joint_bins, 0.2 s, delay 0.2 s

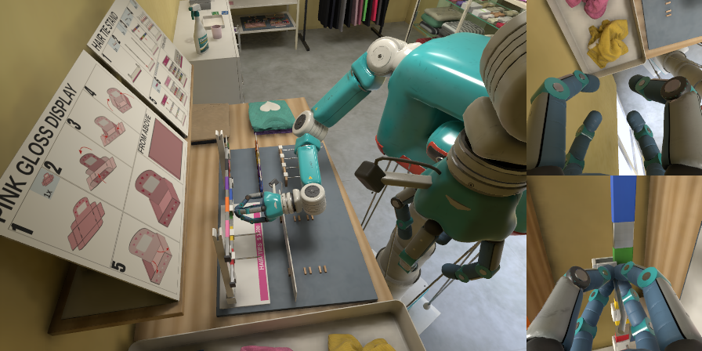R joints 24 30 -51 99 -42 -88 -44, 528 -294 171, 83 -53 -19, 27 67 -69, 0, tips 0 -7 123, 7 0 123, 0 6 123, -7 0 123. L joints 114 41 -75 62 -67 109 -40, 503 142 552, 0 0 -100, 0 -100 0, 42, tips 0 28 123, 28 0 123, 0 -28 123, -28 0 123. Torso joints 567. Base. Camera 750 185 861, -37 -58 -72, -82 57 -3

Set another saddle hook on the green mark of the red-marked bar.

128 128 128 128 128 128 128 0 128 128 128 128 128 128 128 128 128 128 128 128 128 128 128 128 128 128 128 85 128 128 128 128 128 128 128 128 128 128 128 128 128 128 128 128
